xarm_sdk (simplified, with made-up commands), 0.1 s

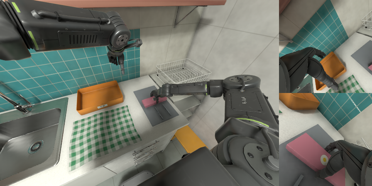R 532 -336 33, 1 -3 -100, 100 1 1, 68, tips 12 -1 104, 20 79 105, 5 79 105, -8 35 51, -18 33 47. L 558 -113 348, 0 0 -100, -100 0 0, 81, tips 13 11 103, 20 -89 104, 6 -90 105, -8 -34 56, -18 -33 50. Base. Camera 129 -35 588, 65 -28 -70, -39 -92 0
right.set_servo_cartesian([531.9, -336.3, 33.4, 179.5, 1.7, 90.6])
right.set_gripper_position(717)
right.move_thumb(12.5, -1.3, 104.4)
right.move_index(19.9, 79.1, 105.5)
right.move_middle(5.4, 79.5, 104.9)
right.move_ring(-8.4, 34.8, 51.2)
right.move_little(-18.2, 33.5, 46.5)
left.set_servo_cartesian([558.1, -112.9, 347.9, 179.9, 0.1, -90.0])
left.set_gripper_position(850)
left.move_thumb(12.7, 10.6, 103.2)
left.move_index(19.7, -89.0, 104.3)
left.move_middle(5.5, -89.5, 105.2)
left.move_ring(-8.2, -33.8, 55.8)
left.move_little(-17.6, -32.6, 50.1)
base.move(0.0, 0.0, 0.0)

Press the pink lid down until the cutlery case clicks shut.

right.set_servo_cartesian([531.2, -336.4, 43.3, 179.8, 1.0, 90.6])
right.move_thumb(12.8, -1.0, 104.4)
right.move_index(19.8, 79.0, 105.4)
right.move_middle(5.3, 79.0, 104.9)
right.move_ring(-8.4, 33.8, 55.2)
right.move_little(-17.4, 32.8, 49.0)
left.set_servo_cartesian([558.0, -112.8, 347.9, 179.8, 0.1, -90.0])
left.move_thumb(12.7, 10.3, 103.3)
left.move_index(19.7, -89.1, 104.2)
left.move_middle(5.6, -89.6, 105.2)
left.move_ring(-8.2, -33.8, 55.6)
left.move_little(-17.4, -32.6, 50.7)
base.move(0.1, 0.0, 0.0)
